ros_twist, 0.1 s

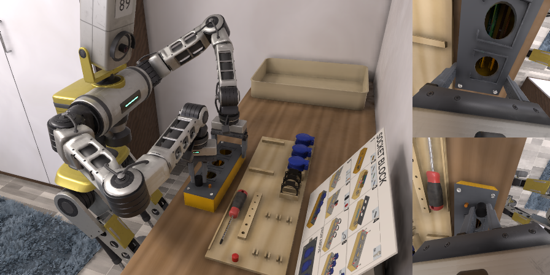R 359 -85 82, 1 0 -100, -94 -33 0, 24. L 390 134 45, 0 0 -100, -100 7 0, 96. Base. Camera 675 -836 707, -31 80 -51, 94 34 -4

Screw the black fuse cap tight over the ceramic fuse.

right_twist: {linear: {x: 0.000, y: 0.000, z: 0.000}, angular: {x: 0.00, y: 0.00, z: 0.00}}
right_gripper: {position: 0.000}
left_twist: {linear: {x: 0.000, y: 0.000, z: 0.000}, angular: {x: 0.00, y: 0.00, z: 0.00}}
left_gripper: {position: 0.056}
cmd_vel: {linear: {x: 0.000, y: 0.000}, angular: {z: 0.00}}
